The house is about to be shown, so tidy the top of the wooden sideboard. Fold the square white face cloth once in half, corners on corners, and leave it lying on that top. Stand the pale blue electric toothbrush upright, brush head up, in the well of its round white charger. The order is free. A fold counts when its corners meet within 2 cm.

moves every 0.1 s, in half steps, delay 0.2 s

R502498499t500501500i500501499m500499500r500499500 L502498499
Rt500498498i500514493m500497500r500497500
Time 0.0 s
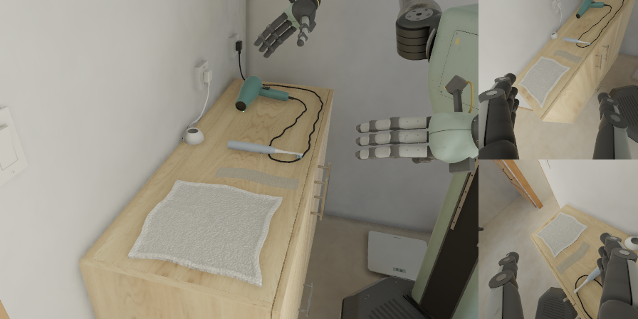C532 R530574512449555434440532573126t500425645i523574647m500574647r477574647e638542593 L570587398446556563584544532126t500576645i523426647m500426647r477426647e667582322

Rt500508502i500518491m500485504r500482505
Rt500509503i500517490m500485504r500481505
Rt500511503i500517489m500485503r500482504
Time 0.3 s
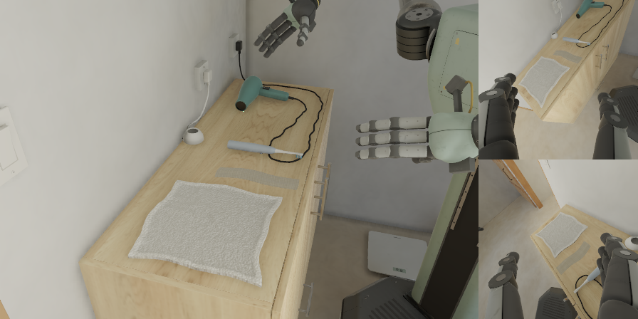C532 R530574512449555434440532573126t500425645i523576646m500572647r477572647e637542593 L570587397447556563584544532126t500576645i523426647m500426647r477426647e667582322

Rt500509502i500514489m500489501r500488501
Rt500507501m500492500r500492500
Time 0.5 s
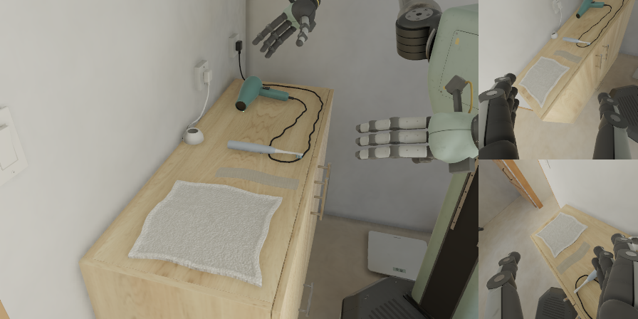C532 R530574512449555434440532573113t500431647i523590638m500561650r477558651e637542593 L570587397447556563584544532126t500576645i523426647m500426647r477426647e667582322

Rt500507501i500505495m500492500r500493499
Rt500507500m500493499r500493499
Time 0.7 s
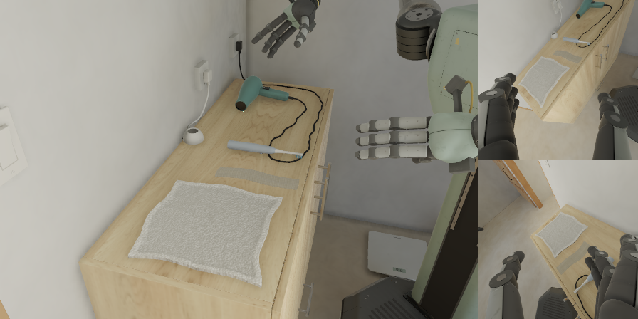C532 R530574512449555434440532573103t500435647i523598633m500556650r477553651e637542593 L570587397447556563584544532126t500576645i523426647m500426647r477426647e667582322

Rt500507500m500493499r500494499
Rt500507500m500494499r500494499
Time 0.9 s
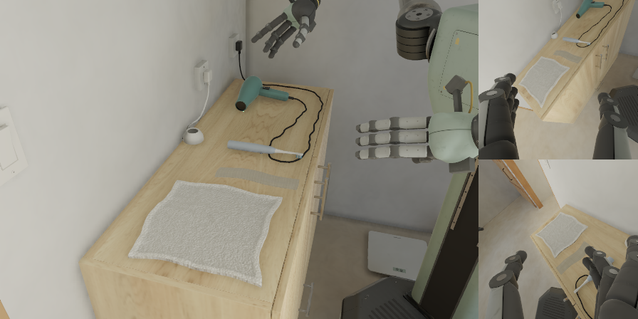C532 R530574512449555434440532573096t500438648i523602629m500552650r477549651e637542593 L570587397447556563584544532126t500576645i523426647m500426647r477426647e667582322

Rt500508500m500494499r500494499
Rt500508499m500494498r500494498
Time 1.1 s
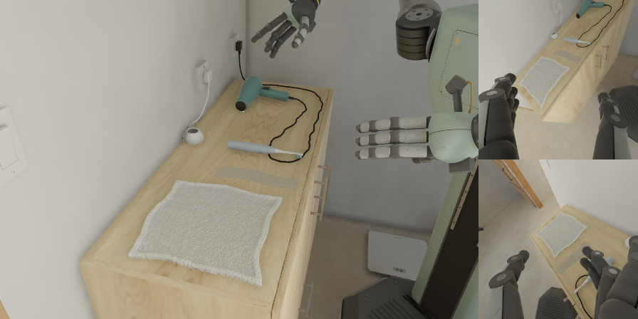C532 R530574512449555434440532573086t500443648i523603628m500547650r477544650e637542593 L570587397447556563584544532126t500576645i523426647m500426647r477426647e667582322

Rt500508499m500494498r500494498
Rt500508499m500495498r500495498
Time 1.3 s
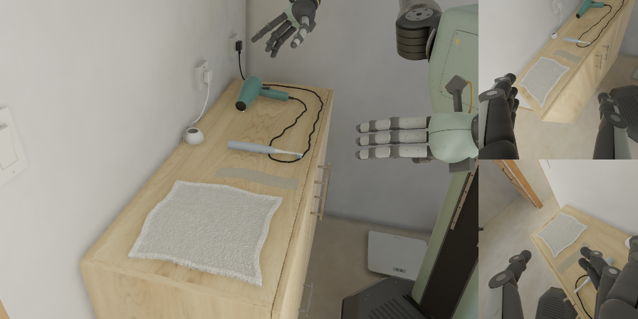C532 R530574512449555434440532573080t500446648i523603628m500544649r477541650e637542593 L570587397447556563584544532126t500576645i523426647m500426647r477426647e667582322

R504498501t500508499r500496498
R506498500t500508498m500498499
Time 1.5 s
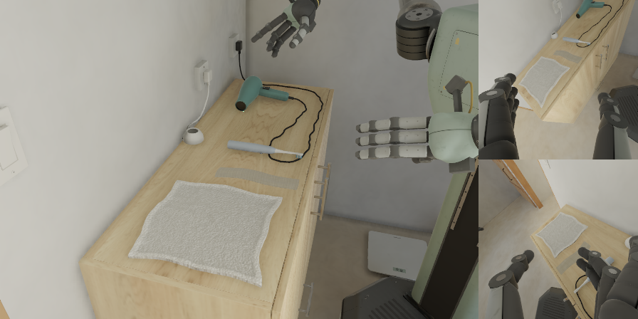C532 R530574512449555434440532573071t500451648i523603628m500540648r477537649e637542593 L570587397447556563584544532126t500576645i523426647m500426647r477426647e667582322

Rt500507498
Rt500505498
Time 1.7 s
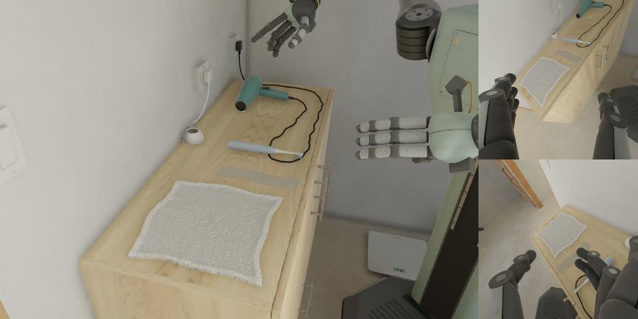C532 R530574512449555434440532573064t500455647i523603628m500537647r477534647e637542593 L570587397447556563584544532126t500576645i523426647m500426647r477426647e667582322

R502498501
hold
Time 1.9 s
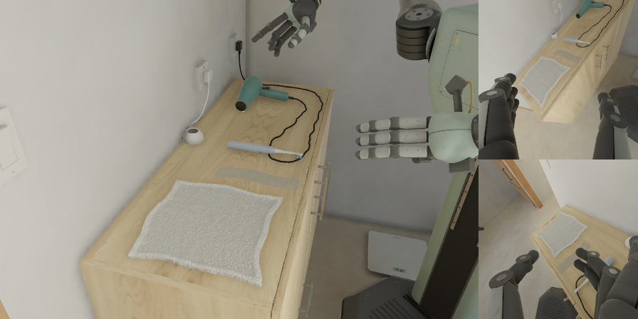C532 R531574512449555434440532573059t500459646i523603628m500536647r477533647e638542593 L570587397447556563584544532126t500576645i523426647m500426647r477426647e667582322

hold
Re488526509
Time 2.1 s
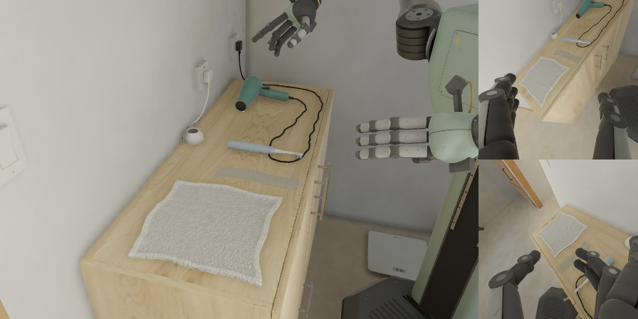C532 R531574512449555434440532573056t500462645i523603628m500536646r477533647e638542593 L570587397447556563584544532126t500576645i523426647m500426647r477426647e667582322

Re478548516
Re474554518
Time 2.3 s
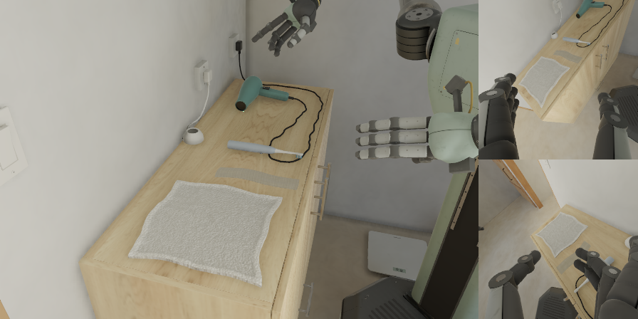C532 R531574512449556434440532573056t500462645i523603628m500536646r477533647e638542593 L570587397447556563584544532126t500576645i523426647m500426647r477426647e667582322

Re473550516
Re468552513
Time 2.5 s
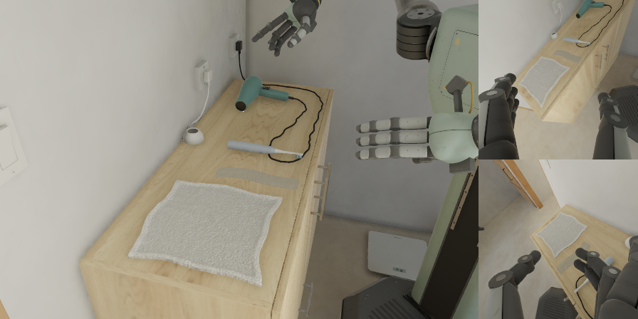C532 R531574512449555434440532573056t500462645i523603628m500536646r477533647e636547595 L570587397446556563584544532126t500576645i523426647m500426647r477426647e667582322

Re468550511
Re467548509 L504500501
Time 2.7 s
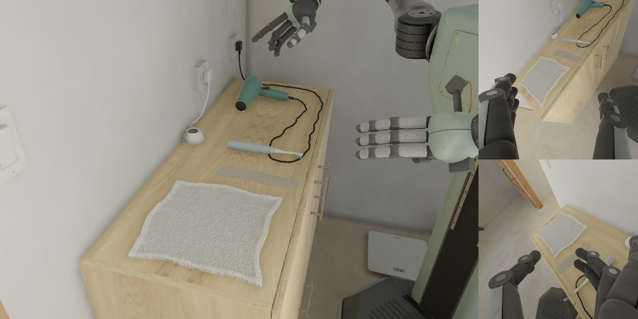C532 R531574512449555434440532573056t500462645i523603628m500536646r477533647e633553596 L569587397447556563584544532126t500576645i523426647m500426647r477426647e667582322

Re467544507
Re466542503
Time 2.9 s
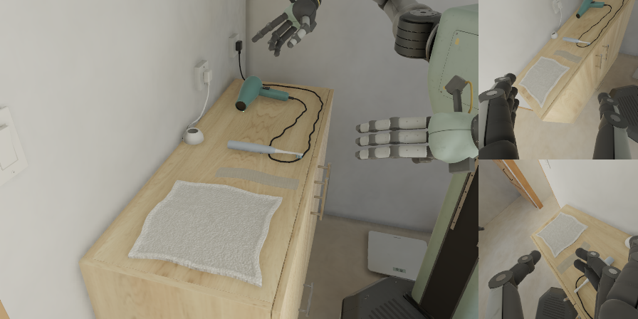C532 R531574512449555434439532573056t500462645i523603628m500536646r477533647e630559597 L570587397447556563584544532126t500576645i523426647m500426647r477426647e667582322

R494506502496510495500
R478522504488524485500
